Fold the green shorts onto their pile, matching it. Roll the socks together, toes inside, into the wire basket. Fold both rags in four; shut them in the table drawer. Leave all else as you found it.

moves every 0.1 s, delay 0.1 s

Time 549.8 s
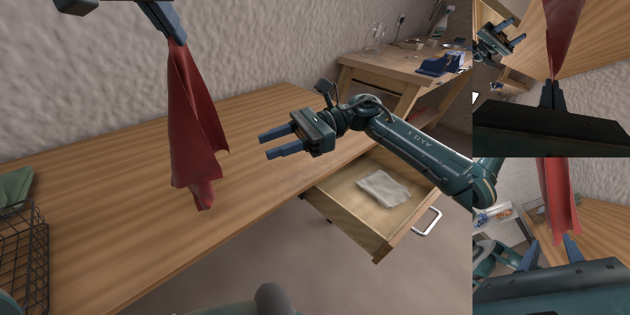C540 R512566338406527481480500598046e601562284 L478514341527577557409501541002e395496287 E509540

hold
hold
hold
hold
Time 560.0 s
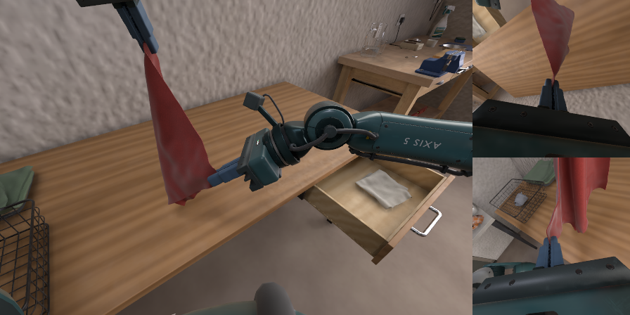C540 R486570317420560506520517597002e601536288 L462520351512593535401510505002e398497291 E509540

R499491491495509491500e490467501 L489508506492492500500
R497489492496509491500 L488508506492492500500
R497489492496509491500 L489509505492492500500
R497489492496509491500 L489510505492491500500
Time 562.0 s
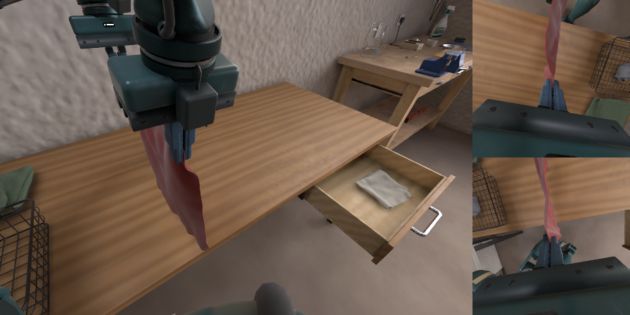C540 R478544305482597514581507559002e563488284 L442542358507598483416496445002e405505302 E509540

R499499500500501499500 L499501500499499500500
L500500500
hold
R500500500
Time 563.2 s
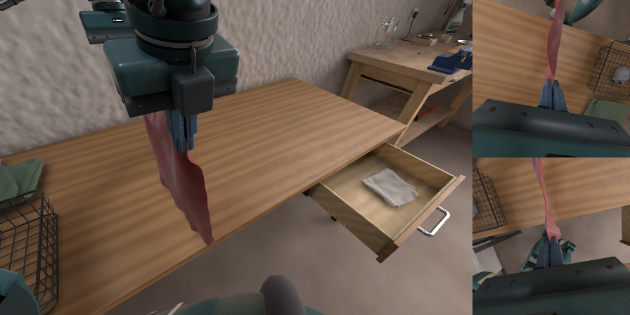C542 R482542307485598515585505553002e564486281 L448542361506598480415495448002e409505307 E512542

hold
hold
hold
hold
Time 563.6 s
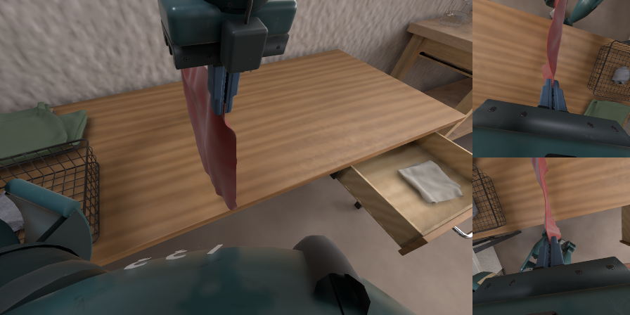C548 R493540310487598517592505540002e570484272 L468540369503598480408495461002e421502321 E520549

hold
hold
hold
hold
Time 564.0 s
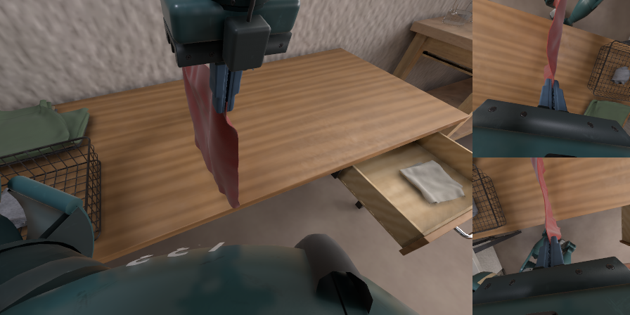C548 R493540310488598517592505539002e571484272 L468540369503598480408495461002e421502321 E520549

hold
hold
hold
hold
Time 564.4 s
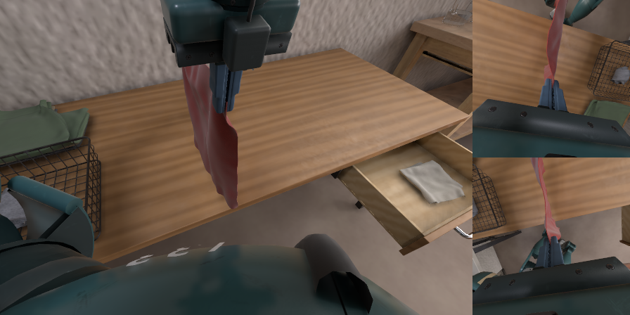C548 R493540310488598517592505539002e571484272 L468540369503598480408495461002e421502321 E520549

hold
hold
hold
hold
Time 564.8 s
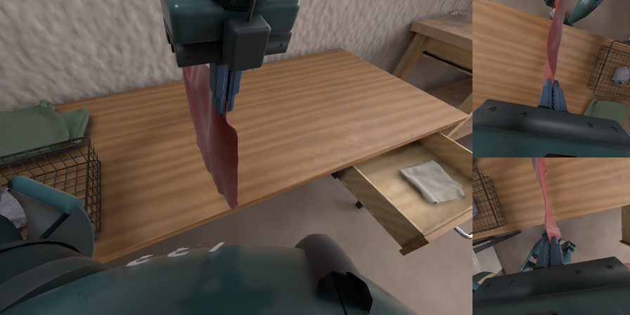C548 R493540310488598517592505539002e571484272 L468540369503598480408495461002e421502321 E520549

hold
hold
hold
hold
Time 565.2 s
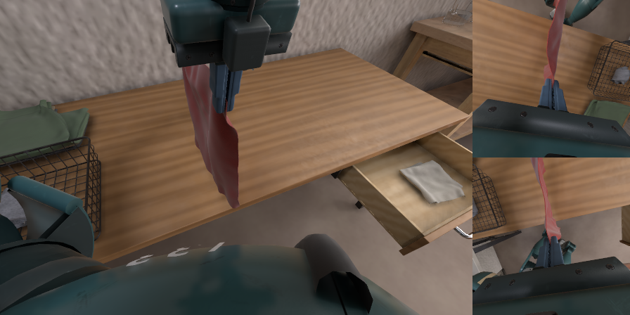C548 R493540310488598517592505539002e571484272 L468540369503598480408495461002e421502321 E520549

hold
hold
hold
hold
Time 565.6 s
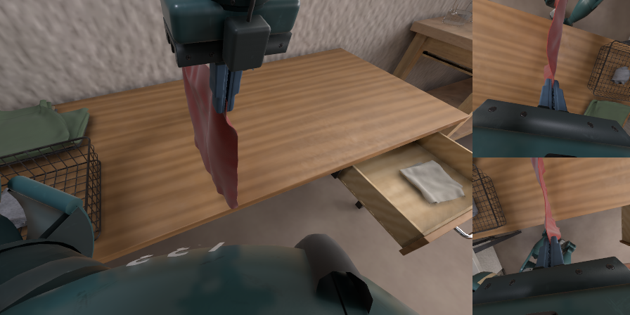C548 R493540310488598517592505539002e571484272 L468540369503598480408495461002e421502321 E520549

hold
hold
hold
R495501498 L495501498
R490502496499500501500 L490502495
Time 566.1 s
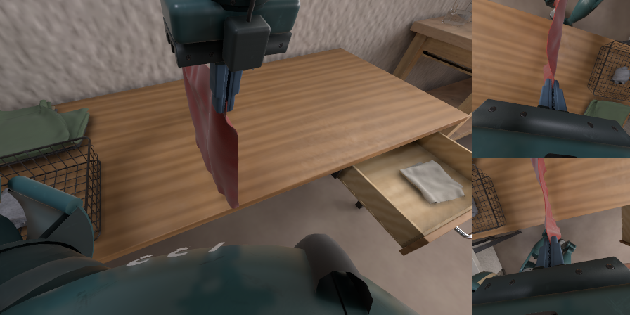C548 R493540310488598517592505539002e571484272 L468540369503598479408495461002e421502321 E520549

R483503493 L483503492500499501500
R479506492499500502500 L479505491499499502500
R477509491499500502500 L478509490499500502500
R480512492499500502500 L480512491499500503500e483503493
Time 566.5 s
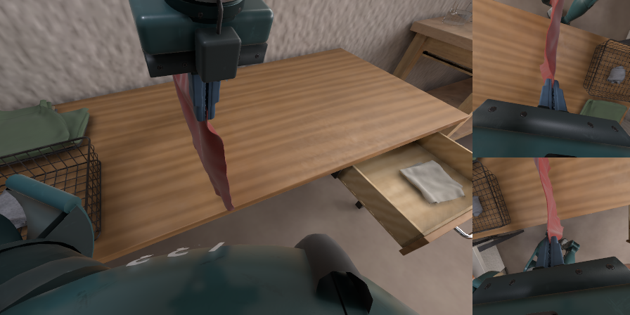C548 R486542307485598516592507539002e566484273 L461542366502598479408493460002e415503319 E520549

R488517496499500502500 L488517495499500503500e490503496
R498521500499500503500 L497520499499500502500
R506523503 L507523503499500502500
R512521505 L512521505
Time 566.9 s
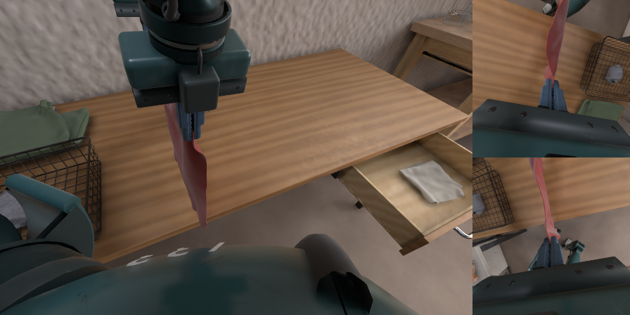C548 R482550305482597514591511540002e563487276 L457550364499598478409490461002e410506318 E520549

R515520506499501501500 L514520506499500501500
R515519506 L515519507
R516518508 L516518508
R518517508 L517517508
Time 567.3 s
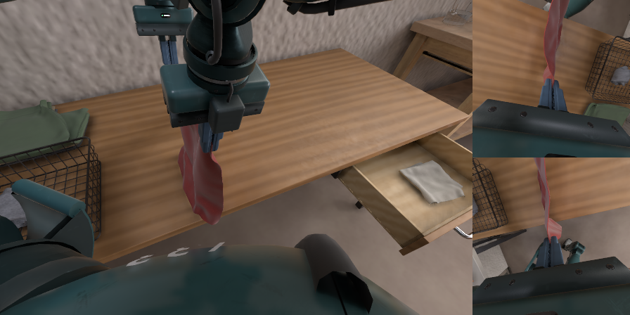C549 R488558308481597513591512539002e569490278 L463558366497597477409488461002e415508321 E520549

R519515508 L519515508
R519515508 L520515508
R519514508 L520514508
R520514508e514505498 L519514509
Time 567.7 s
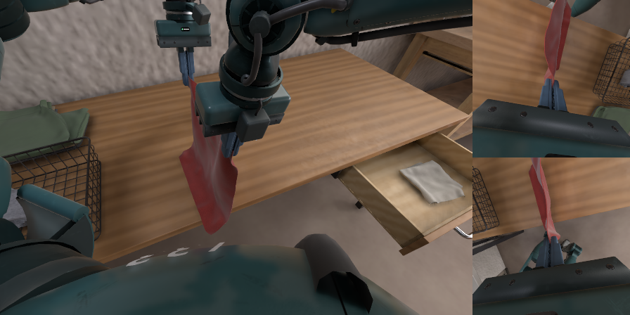C548 R496565311481597513591512539002e575494278 L471565370497597477409488461002e422511325 E520549

R520514509 L519514509
R520514509 L519515508
R519515508501500499500 L519515508501499500500
R519516508501500498500 L519516509501499499500
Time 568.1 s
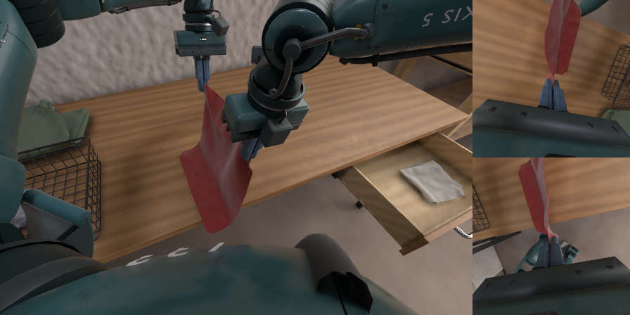C548 R504571315481597513591512539002e581497278 L479571373497597477409488461002e430514328 E520549

R519516508501500497500 L519516509501500498500
R519516509501500497500 L519516509502500497500
R519517508501500497500 L519516508502500497500e515506503
R518516508501500498500 L519516508502500497500
